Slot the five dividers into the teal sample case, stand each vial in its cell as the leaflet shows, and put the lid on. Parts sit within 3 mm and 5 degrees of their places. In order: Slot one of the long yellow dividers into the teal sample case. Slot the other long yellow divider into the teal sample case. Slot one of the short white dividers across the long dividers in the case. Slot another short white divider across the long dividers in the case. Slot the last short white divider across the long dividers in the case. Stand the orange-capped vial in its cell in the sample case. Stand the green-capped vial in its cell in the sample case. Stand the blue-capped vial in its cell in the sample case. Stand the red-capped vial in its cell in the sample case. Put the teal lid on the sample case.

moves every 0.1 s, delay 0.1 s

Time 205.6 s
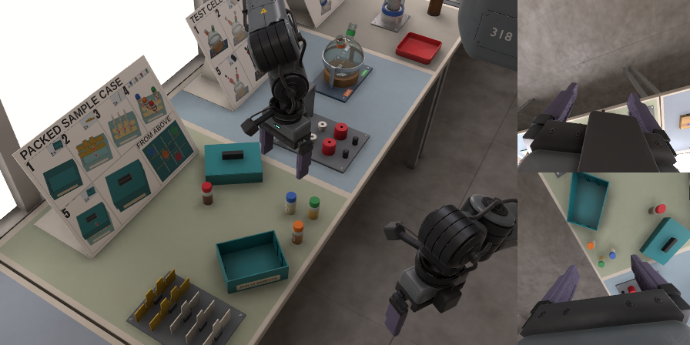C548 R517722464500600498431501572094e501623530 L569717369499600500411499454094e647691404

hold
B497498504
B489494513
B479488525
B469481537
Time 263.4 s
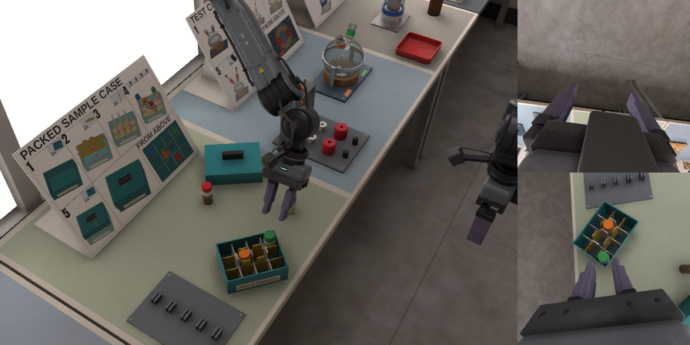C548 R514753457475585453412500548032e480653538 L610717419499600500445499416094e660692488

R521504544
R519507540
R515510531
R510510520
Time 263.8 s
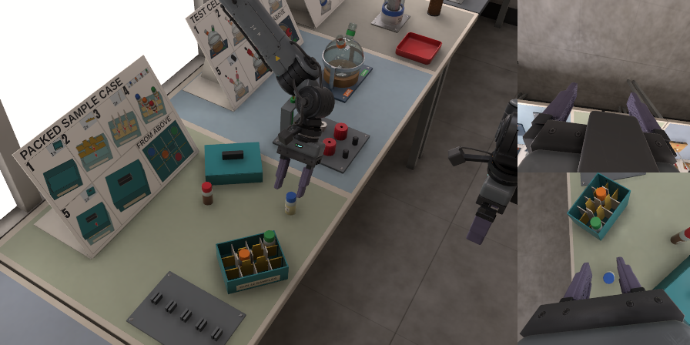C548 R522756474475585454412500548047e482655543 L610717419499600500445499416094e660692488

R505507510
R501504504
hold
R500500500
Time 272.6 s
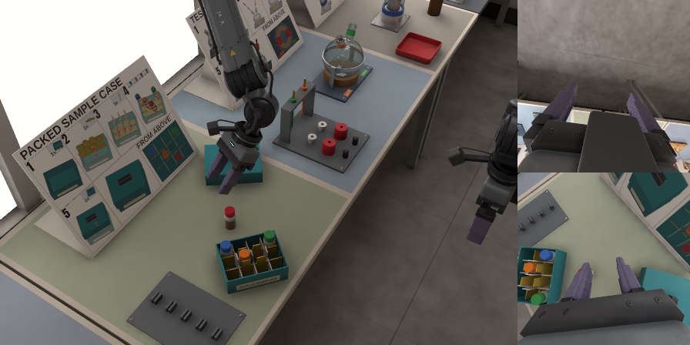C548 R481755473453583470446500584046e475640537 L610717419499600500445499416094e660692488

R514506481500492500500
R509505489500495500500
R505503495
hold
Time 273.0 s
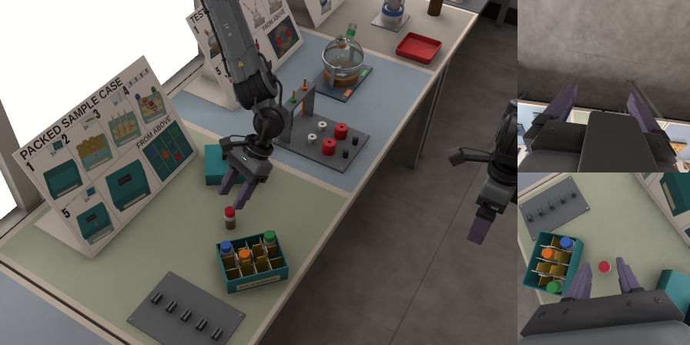C548 R487757466456583466438499578046e477646537 L610717419499600500445499416094e660692488

hold
hold
R498505499
R496510497
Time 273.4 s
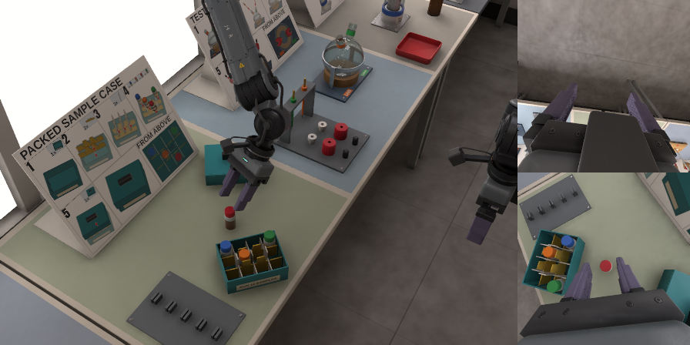C548 R487758466456583466438499578046e477647537 L610717419499600500445499416094e660692488

R495513496
R495514497500500500470
R496512498
R497508499
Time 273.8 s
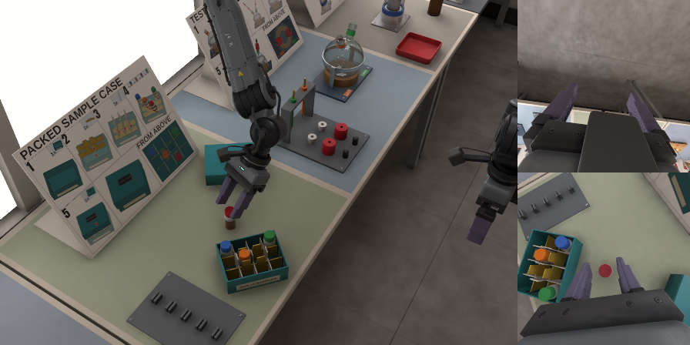C548 R485764464456583466438499578046e479652538 L610717419499600500445499416094e660692488

R498504499
hold
hold
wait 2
R500493500
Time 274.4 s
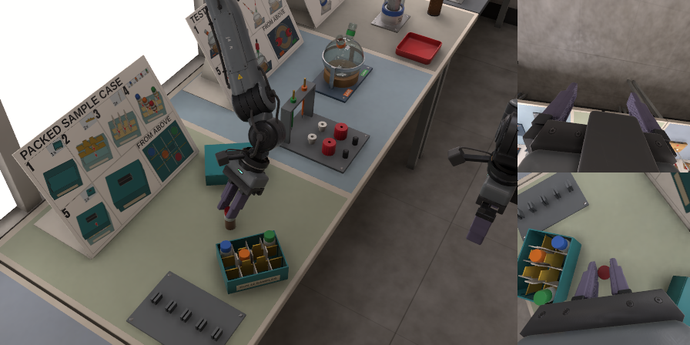C548 R484765464456583466438499578024e480653538 L610717419499600500445499416094e660692488

R500484500499499500500
R500473499499495500500
R501466498500492500500
R505463491501489500500
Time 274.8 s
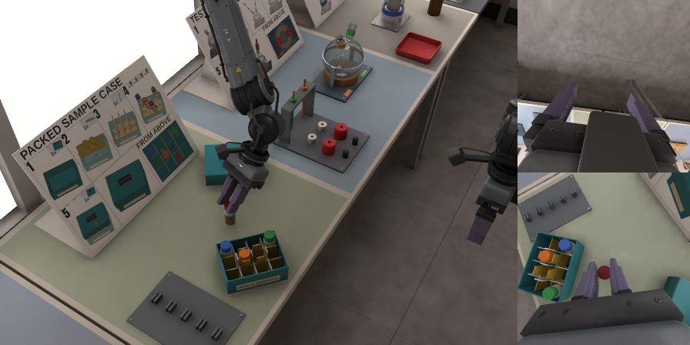C548 R484756464458583463434500575024e475641535 L610717419499600500445499416094e660692488

R510465481500488500500
R516477470500487500500
R521489461500487500500
R523497458500487500500
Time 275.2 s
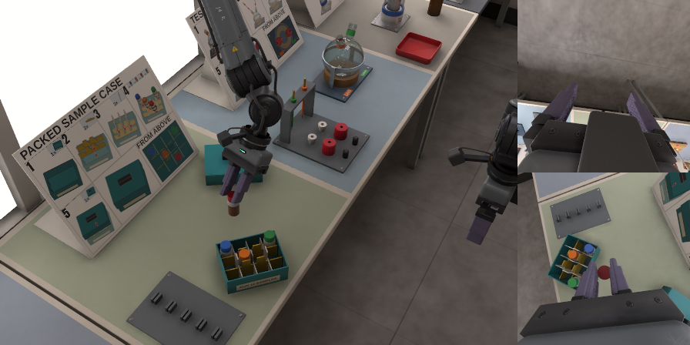C548 R489744454466583456421500561024e473636531 L610717419499600500445499416094e660692488

R523499457500487500500
R523500457500487499500
R522501460500488499500
R518504468500490500500
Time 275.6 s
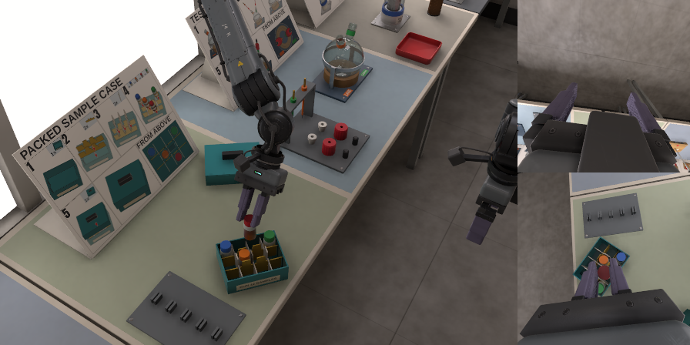C548 R500743435475583450411500545024e478651528 L610717419499600500445499416094e660692488

R513506475499493500500
R508505485
R504503494500499500500
hold
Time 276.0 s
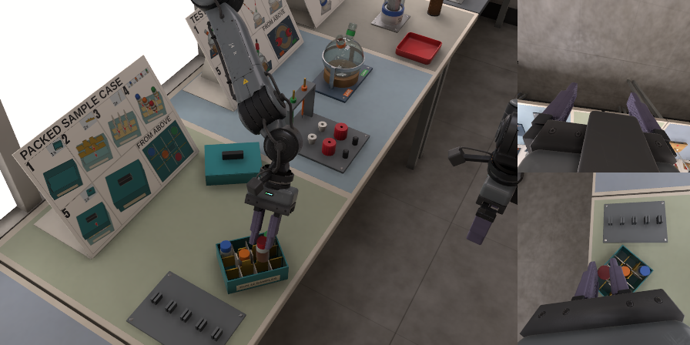C548 R505746426480583448407500537024e482658525 L610717419499600500445499416094e660692488

hold
R500500500
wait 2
R500503500
R500507500
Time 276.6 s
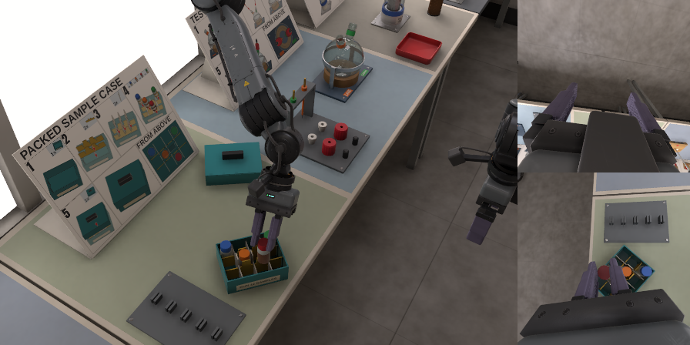C548 R505746426480583448407500537024e482658525 L610717419499600500445499416094e660692488

R500512501
R500515501
R500517501
R500516500
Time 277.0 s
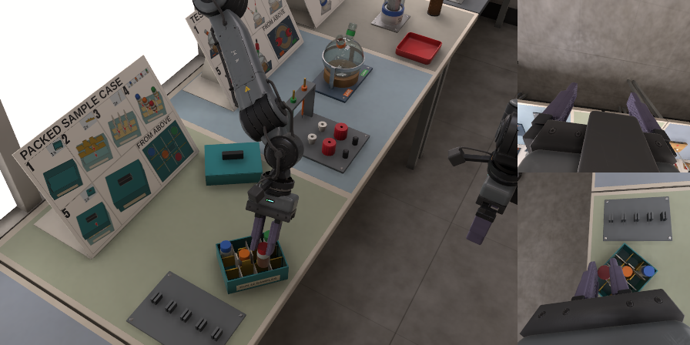C548 R505752426480583448407500537024e484661525 L610717419499600500445499416094e660692488

R500516500
R500516500e508511501
R500517500
R500516500
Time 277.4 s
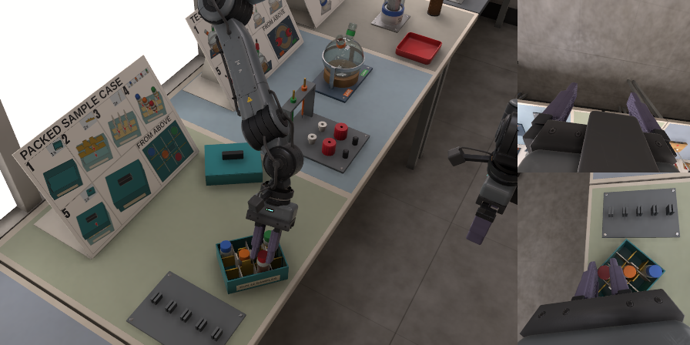C548 R505759426480583448407500537024e487666525 L610717419499600500445499416094e660691488

R500512500
R500509500
hold
R500501500
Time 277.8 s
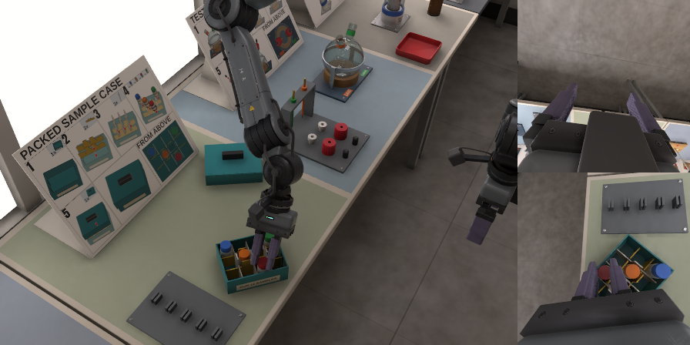C548 R505764426480583448407500537024e489668524 L610717419499600500445499416094e660691488

hold
hold
R500501500500500500510
R500501500500500500507
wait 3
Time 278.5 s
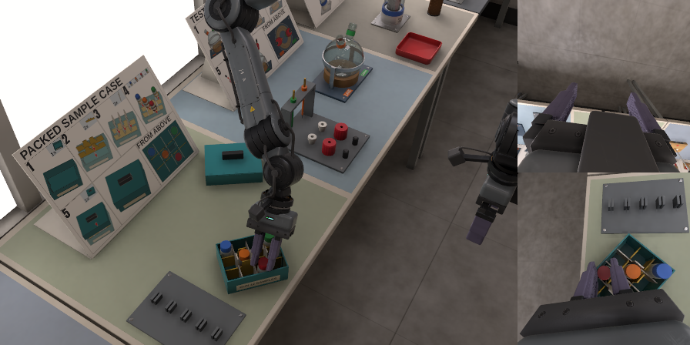C548 R505764426480583448407500537032e489668524 L610717419499600500445499416094e660691488

hold
R500494500500500500515
R500484501
R497476508500503500500
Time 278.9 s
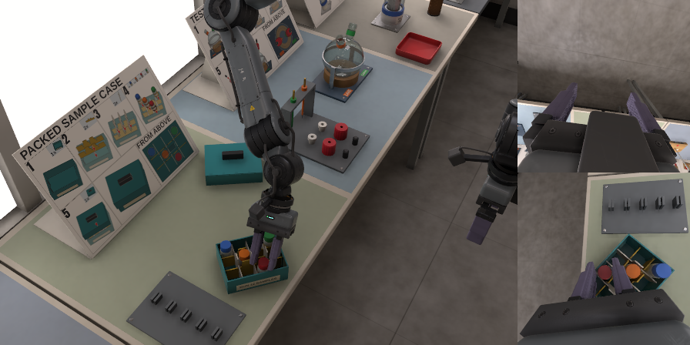C548 R505761426480583448407500537031e487666525 L610717419499600500445499416094e660691488

R495473521500510500500
R493479534501514500500
R492489542501516500500
R490496546500518499500
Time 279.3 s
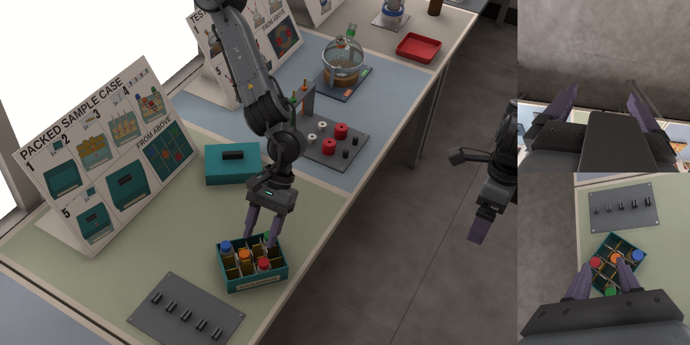C548 R502752439470583453415500553046e482657531 L610717419499600500445499416094e660691488

R490500548500518499500
R490500548500518500500
R491500548501518500500
R491501548501518500500e496487514
